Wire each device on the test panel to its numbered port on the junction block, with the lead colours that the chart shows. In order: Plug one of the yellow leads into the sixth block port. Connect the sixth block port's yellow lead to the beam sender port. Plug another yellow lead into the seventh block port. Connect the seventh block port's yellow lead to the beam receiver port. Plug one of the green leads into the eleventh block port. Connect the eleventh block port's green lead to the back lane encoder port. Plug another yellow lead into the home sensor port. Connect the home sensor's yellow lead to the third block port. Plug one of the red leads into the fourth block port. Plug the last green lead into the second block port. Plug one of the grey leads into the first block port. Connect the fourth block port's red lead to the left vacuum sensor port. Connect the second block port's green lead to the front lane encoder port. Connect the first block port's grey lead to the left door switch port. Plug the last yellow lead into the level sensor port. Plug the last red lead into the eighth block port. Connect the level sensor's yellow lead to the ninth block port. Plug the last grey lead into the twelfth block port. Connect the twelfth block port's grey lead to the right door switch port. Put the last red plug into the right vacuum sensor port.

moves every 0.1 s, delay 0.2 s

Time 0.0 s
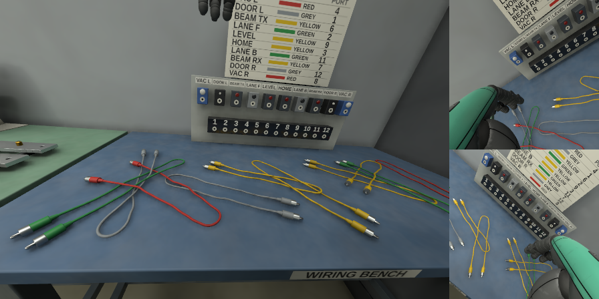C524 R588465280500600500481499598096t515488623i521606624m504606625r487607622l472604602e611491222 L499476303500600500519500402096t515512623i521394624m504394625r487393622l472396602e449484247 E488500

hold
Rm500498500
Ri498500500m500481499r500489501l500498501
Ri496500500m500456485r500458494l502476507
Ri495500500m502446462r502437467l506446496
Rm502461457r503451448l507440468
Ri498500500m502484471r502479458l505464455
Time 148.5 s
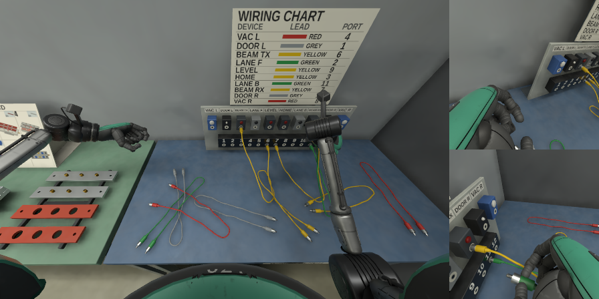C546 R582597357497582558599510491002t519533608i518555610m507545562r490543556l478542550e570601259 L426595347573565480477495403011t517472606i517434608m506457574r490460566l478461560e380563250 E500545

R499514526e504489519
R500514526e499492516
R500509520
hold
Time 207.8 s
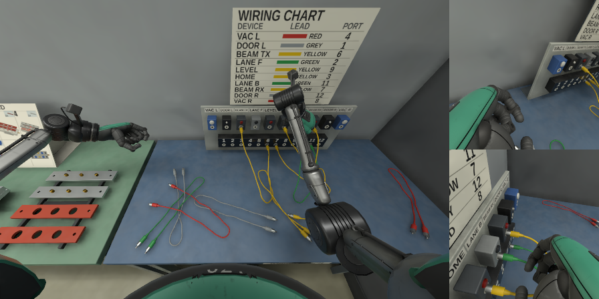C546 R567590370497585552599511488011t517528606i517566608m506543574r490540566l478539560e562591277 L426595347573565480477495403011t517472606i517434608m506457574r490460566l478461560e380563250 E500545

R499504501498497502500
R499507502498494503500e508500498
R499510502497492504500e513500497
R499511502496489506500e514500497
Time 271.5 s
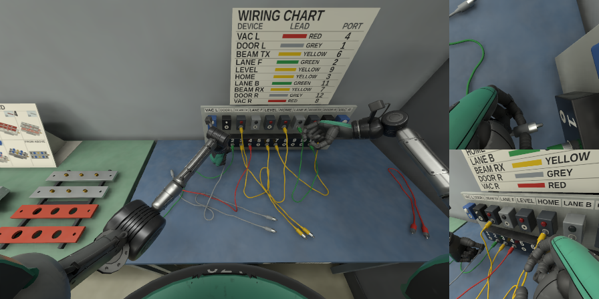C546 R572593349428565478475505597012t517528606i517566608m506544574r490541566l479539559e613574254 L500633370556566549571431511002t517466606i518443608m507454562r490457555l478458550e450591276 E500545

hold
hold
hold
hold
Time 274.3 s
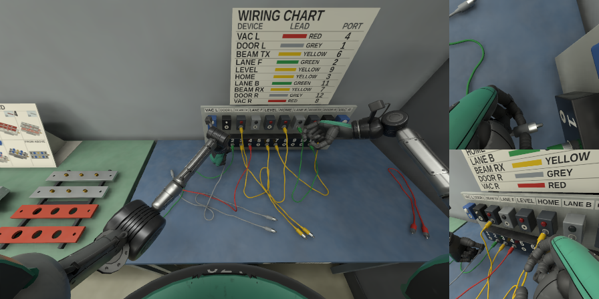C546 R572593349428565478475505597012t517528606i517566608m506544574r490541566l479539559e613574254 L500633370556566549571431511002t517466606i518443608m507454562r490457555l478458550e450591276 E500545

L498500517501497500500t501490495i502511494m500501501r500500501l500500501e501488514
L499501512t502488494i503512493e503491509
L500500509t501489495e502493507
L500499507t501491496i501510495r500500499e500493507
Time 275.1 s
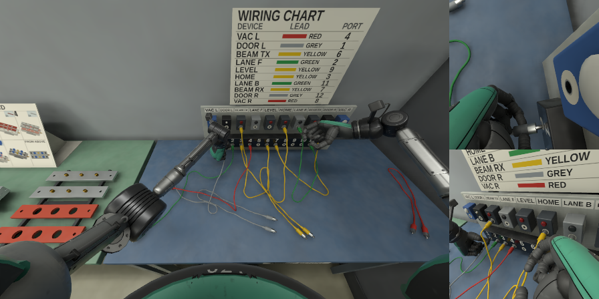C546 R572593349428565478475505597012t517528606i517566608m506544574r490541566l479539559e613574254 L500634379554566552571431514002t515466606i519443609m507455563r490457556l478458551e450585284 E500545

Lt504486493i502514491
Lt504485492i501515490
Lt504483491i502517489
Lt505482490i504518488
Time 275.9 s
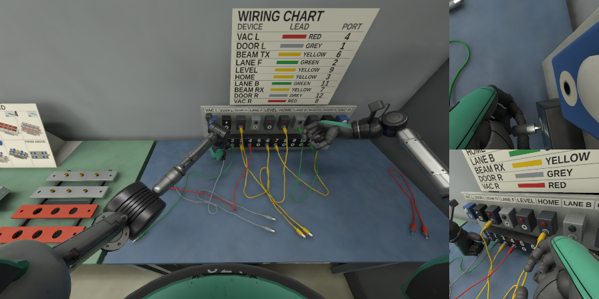C546 R572593349428565478475505597012t517528606i517566608m506544574r490541566l479539559e613574254 L499634379554566552571431513001t515465606i519443608m507455563r490457556l478458551e450585284 E500545

L500500491t504486493i503514492m500499499
L500500492t503491496i502510495l500500499
Li502509495
Lt502491496
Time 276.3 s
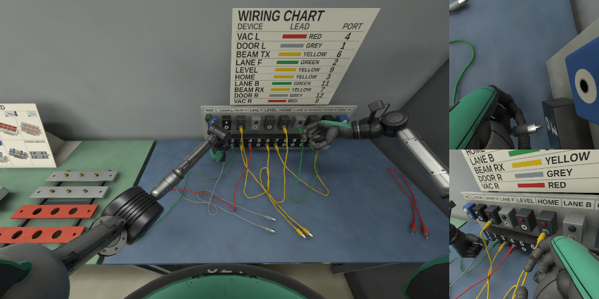C546 R572593349428565478475505597012t517528606i517566608m506544574r490541566l479539559e613574254 L499634375554566552571431513002t516466606i519443608m507454562r490457556l478458551e448587282 E500545

Ll501500500
hold
L500499500
hold
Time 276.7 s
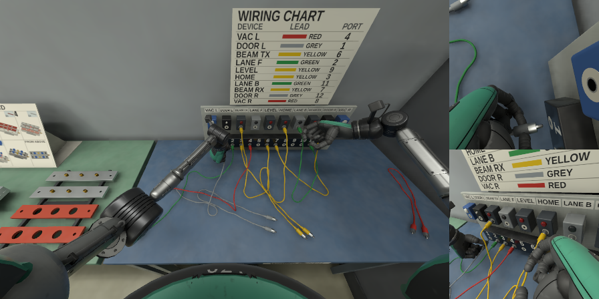C546 R572593349428565478475505597012t517528606i517566608m506544574r490541566l479539559e613574253 L499634375554566552571431513002t517466606i519443609m507454562r490457555l478458550e448587281 E500545

L500498502499498499500
L499497505496495499500
L500497507496495499500
L500498507e503491509
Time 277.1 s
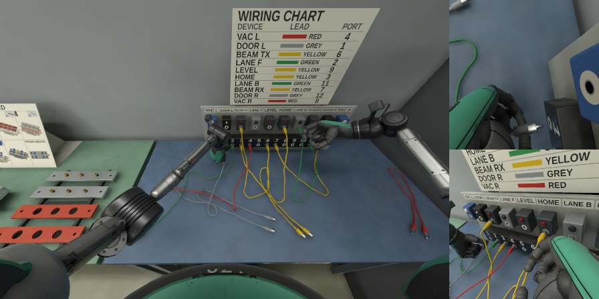C546 R572593349428565478475505597012t517528606i517566608m506544574r490541566l479539559e613574254 L499633376553567552570431517002t517466606i519443609m507454562r490457555l478458550e450586283 E500545

L500499506e498492508
L499500505e498493507
L499499504500500500500t501490495i501511494m500501501l500500501e499495505
Lt502488495i502513493
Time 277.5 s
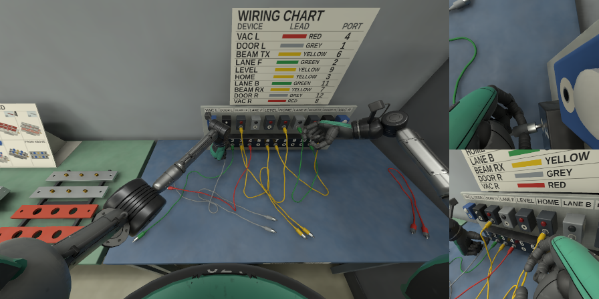C546 R572593349428565478475505597012t517528606i517566608m506544574r490541566l479539559e613574254 L499633378552567552569431520002t516466606i519443609m507454562r490457555l478458550e450582286 E500545

Lt503487493i503514491
Lt503485492i503516490
Lt504483491i504517489
Lt504482490i503519487
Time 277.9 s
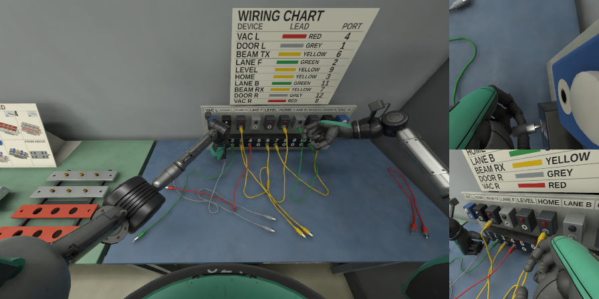C546 R572593349428565478475505597012t517528606i517566608m506544574r490541566l479539559e613574254 L499633379552567552569431521001t515465605i519443608m507455563r490457555l478458551e450582286 E500545

hold
L500499501i504519488
L500499498
L499499495
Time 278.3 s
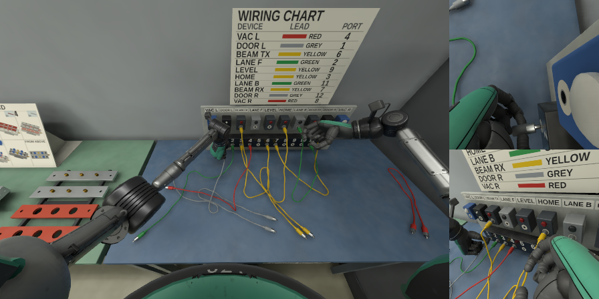C546 R572593349428565478475505597012t517528606i517566608m506544574r490541566l479539559e613574254 L499633379552567552569431520000t515465605i519443608m507455563r490457555l478458551e450582286 E500545

L499500492t504484492i503516490
L500500491t503489495i502513493m500499499l500500499
Lt503492497i502510495
L500500497l501500500
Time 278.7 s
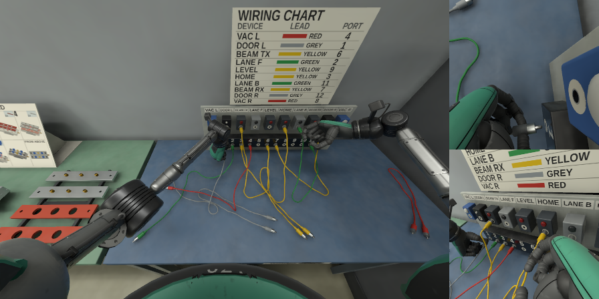C546 R572593349428565478475505597012t517528606i517566608m506544574r490541566l479539559e613574253 L499633376552567552569431520001t515465606i519443608m507455563r490457555l478458551e448584284 E500545

hold
L500500500t503491496
L500500501499500500500
L501501502498498499500
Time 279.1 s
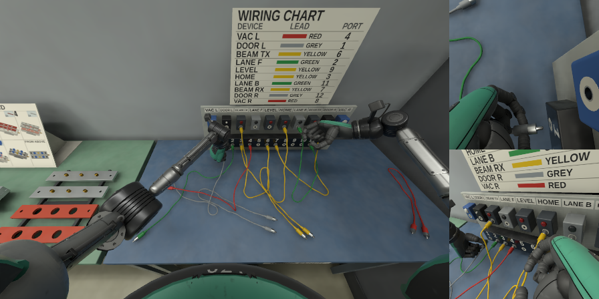C546 R572593349428565478475505597012t517528606i517566608m506544574r490541566l479539559e613574254 L499633375552567552569431520002t515466606i521443609m507454562r490457555l478458550e448584284 E500545

L501503503496496499500
L501504503495495499500
L501503504496496499500e506489509
L501502505498497500500e503489509
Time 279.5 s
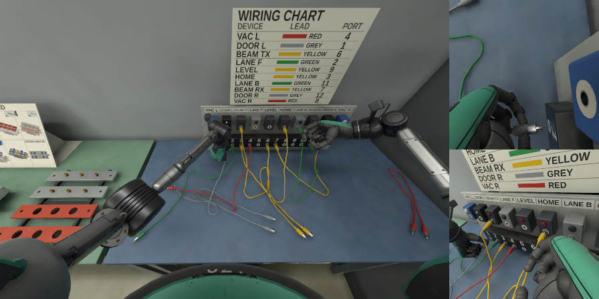C546 R572593349428565478475505597012t517528606i517566608m506544574r490541566l479539559e613574254 L499634376551569551567431527002t516466606i521443609m507454562r490457555l478458550e451582286 E500545

L500500506499499500500e502490508
L500500505m500501501e501493506
L500499504e500494504
Lt503489495i500512493e500496503
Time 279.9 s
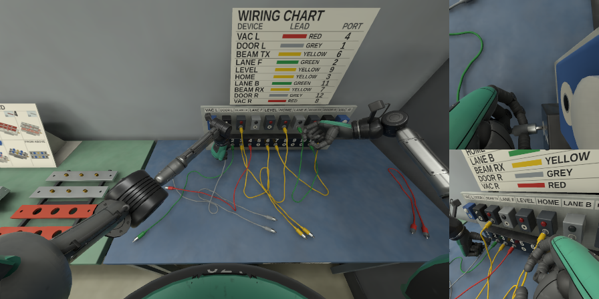C546 R572593349428565478475505597012t517528606i517566608m506544574r490541566l479539559e613574254 L500635378550570550566431530002t515466606i521443609m507455562r490457555l478458550e452578289 E500545

Lt504487494i501513492
L499499503t504485492i502515490
Lt505484491i504516489
Lt505481490i504518488
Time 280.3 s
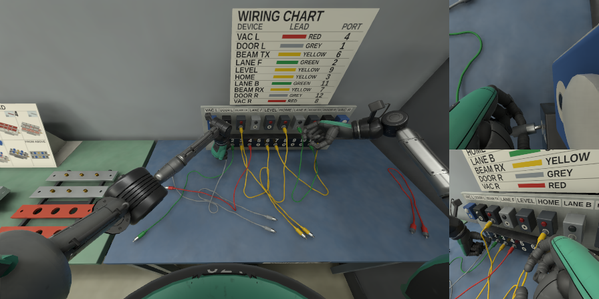C546 R572593349428565478475505597012t517528606i517566608m506544574r490541566l479539559e613574254 L500635379550570551566431530001t515465606i518443608m507455563r490457555l478458550e452578290 E500545

hold
hold
L499499499
L499499496
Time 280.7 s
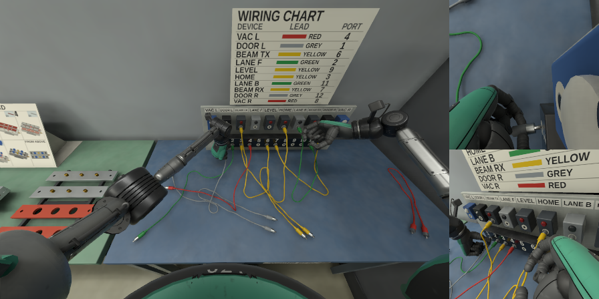C546 R572593349428565478475505597012t517528606i517566608m506544574r490541566l479539559e613574254 L500635379550570551566431530000t514465605i519443608m507455563r490457555l478458550e452578290 E500545

L499500493t505483490
L500500491t504487494i503514492m500499499
L500500493t503492496i502510495
hold
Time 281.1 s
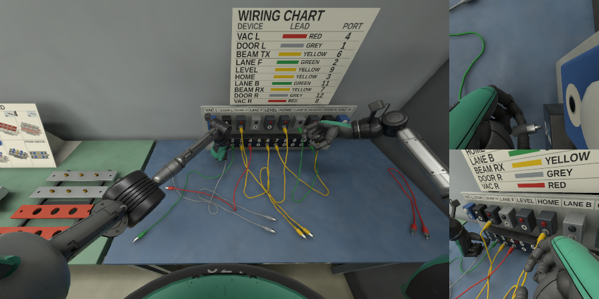C546 R572593349428565478475505597012t517528606i517566608m506544574r490541566l479539559e613574253 L500635376550570551566431530001t515465606i518443608m507455563r490457555l478458550e449580288 E500545

Lt502491496
hold
hold
hold
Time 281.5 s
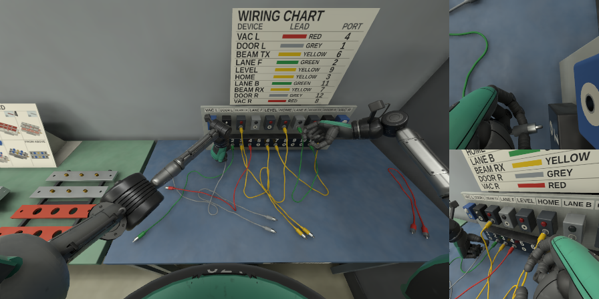C546 R572593349428565478475505597012t517528606i517566608m506544574r490541566l479539559e613574254 L500635376550570551566431530002t516466606i520443609m507454562r490457555l478458550e449580287 E500545

L500499501502501500500
L500498503503502500500
L499498504504502501500
L499498505504502501500
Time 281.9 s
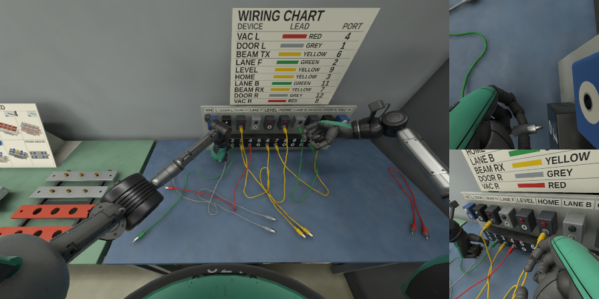C546 R572593349428565478475505597012t517528606i517566608m506544574r490541566l479539559e613574254 L500634376551569551567431527002t516466606i520443609m507454562r490457555l478458550e449581287 E500545

L500499505
L500500505501500500500
L500499505
L500499505
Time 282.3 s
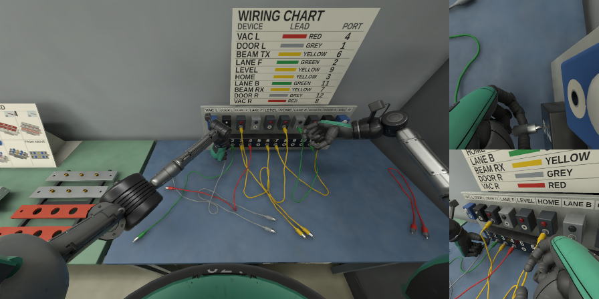C546 R572593349428565478475505597012t517528606i517566608m506544574r490541566l479539559e613574254 L500634378551568553568430524002t516466606i520443609m507454562r490457555l478458550e449580287 E500545

hold
Lt503489495i501512493m500501501
Lt503487494i501514492
Lt503486493i500515490
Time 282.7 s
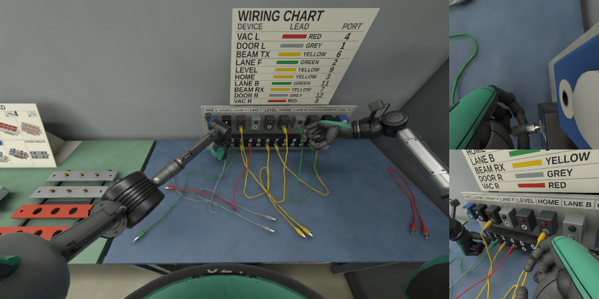C546 R572593349428565478475505597012t517528606i517566608m506544574r490541566l479539559e613574254 L499634379551568553568430524001t515465606i521443609m507455562r490457555l478458550e449580288 E500545

Lt504485492i499516489
Lt505483491i502518488
Lt506482490i503519487
hold
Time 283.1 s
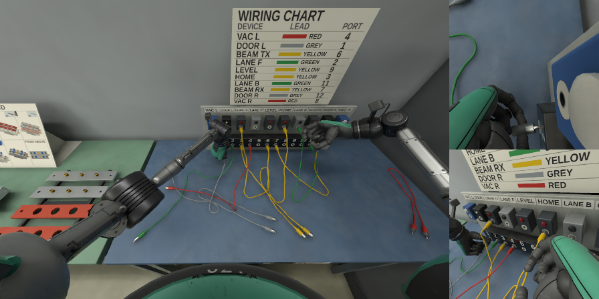C546 R572593349428565478475505597012t517528606i517566608m506544574r490541566l479539559e613574254 L500634379551568553568430524000t514464605i519443609m507455563r490457555l478458550e449580288 E500545

L499500501501501500500
L499499502503501500500
L498499502505501501500
L498498502506502501500
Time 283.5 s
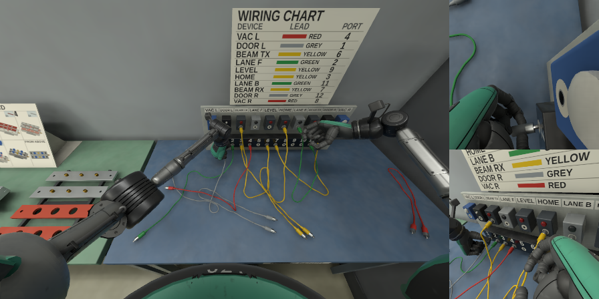C546 R572593349428565478475505597012t517528606i517566608m506544574r490541566l479539559e613574254 L499634380551567554568430522000t514464605i519443609m507455563r490457555l478458550e449580288 E500545

L498497502506502501500
L498497503506502500500
L499497503505501500500
hold
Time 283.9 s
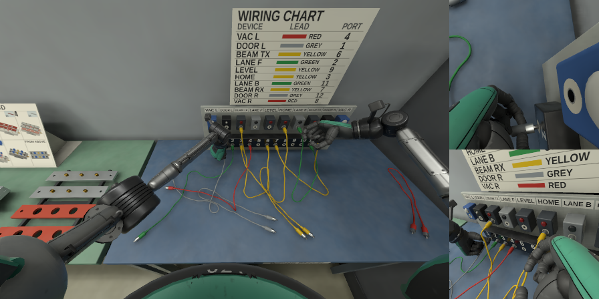C546 R572593349428565478475505597012t517528606i517566608m506544574r490541566l479539559e613574254 L499633380552563558569429514000t514464605i519443609m507455563r490457555l478458550e446582286 E500545

hold
hold
L499496502
L498495501
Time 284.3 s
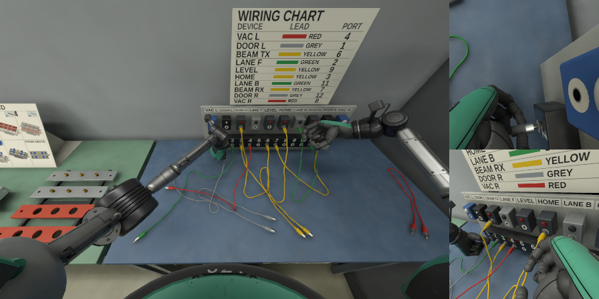C546 R572593349428565478475505597012t517528606i517566608m506544574r490541566l479539559e613574254 L499633380552562559569429513000t514464605i519443609m507455563r490457555l478458550e445583285 E500545

L498495501
L498495502
L498495503
L498496505
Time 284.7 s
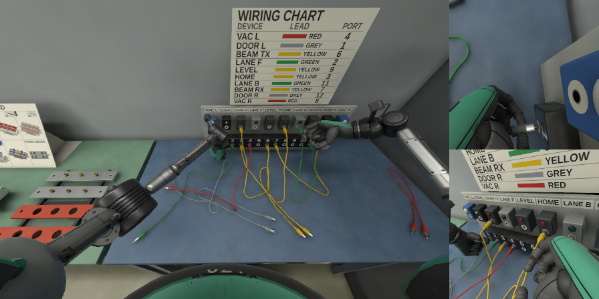C546 R572593349428565478475505597012t517528606i517566608m506544574r490541566l479539559e613574253 L499633380552562559569429513000t514464605i518443609m507455563r490457555l478458550e445583285 E500545

L499496505
hold
hold
hold
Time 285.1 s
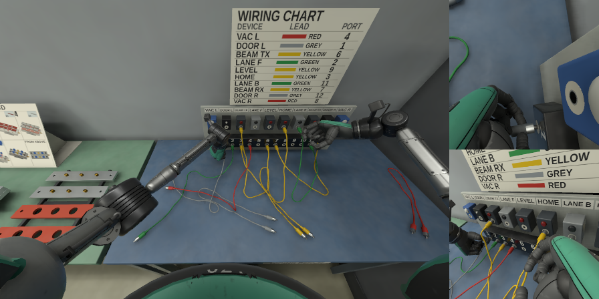C546 R572593349428565478475505597012t517528606i517566608m506544574r490541566l479539559e613574254 L499633380552562559569429513000t514464605i518443609m507455563r490457555l478458550e445583286 E500545

hold
hold
L499497504
L499498505
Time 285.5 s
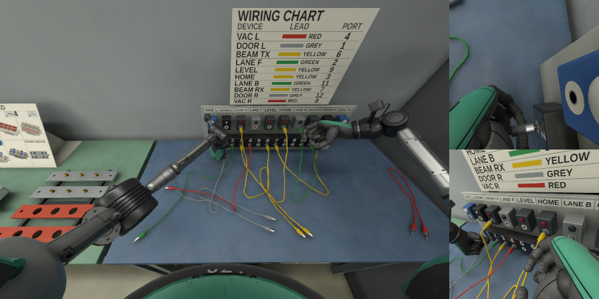C546 R572593349428565478475505597012t517528606i517566608m506544574r490541566l479539559e613574254 L499633380552562559569429513000t514464605i518443609m507455563r490457555l478458550e445583286 E500545

L499497507
L499496510
L499496512
L499495514
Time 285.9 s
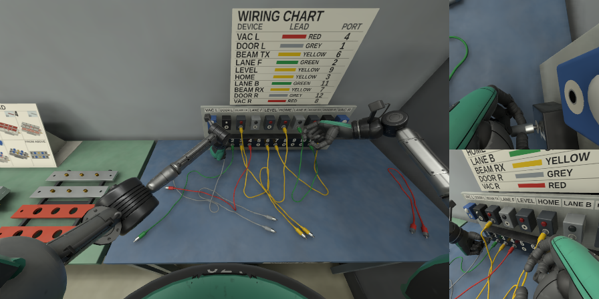C546 R572593349428565478475505597012t517528606i517566608m506544574r490541566l479539559e613574254 L499633381552562559569429513000t513464605i518443609m507455563r490457555l478458550e446582287 E500545

hold
hold
L500498502
L499498498
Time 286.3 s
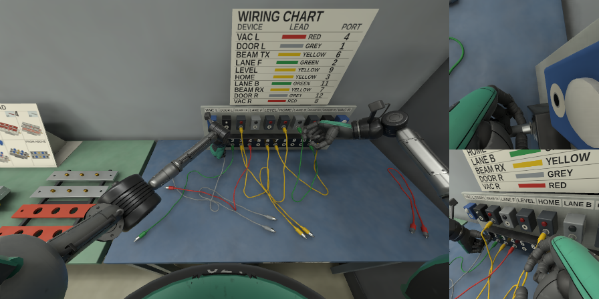C546 R572593349428565478475505597012t517528606i517566608m506544574r490541566l479539559e613574254 L499633383552562559569429513000t513464605i518443609m507455563r490457555l478458550e447581287 E500545

L499499498
hold
hold
hold
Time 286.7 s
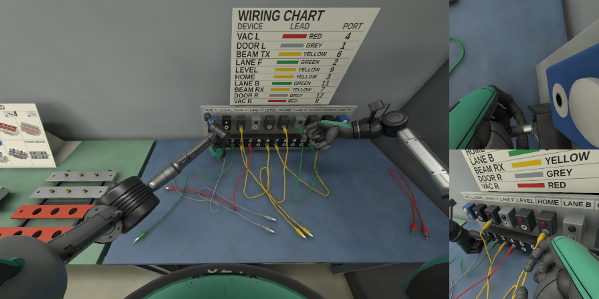C546 R572593349428565478475505597012t517528606i517566608m506544574r490541566l479539559e613574253 L499633382552562559569429513000t514464605i519443609m507455563r490457555l478458550e446582286 E500545

hold
Lt505488494i503513491m500500502r500501502l500501501
Lt504498498i500501496m500502507r500502506l501501503
Lt503506501i499493499m500501507r500501506l501503506
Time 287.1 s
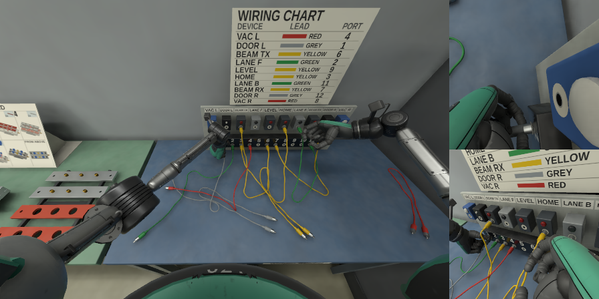C546 R572593349428565478475505597012t517528606i517566608m506544574r490541566l479539559e613574253 L499633382552562559569429513000t514464606i518443609m507455563r490457556l478459551e446582286 E500545

Lt503507501i499492499m500500506r500501508l501502508
Lt502508502i499493500m500500504r500501507l500501507
Lt501503501i500497500m499500504l500500505
Lm499499505r500500503l500499503
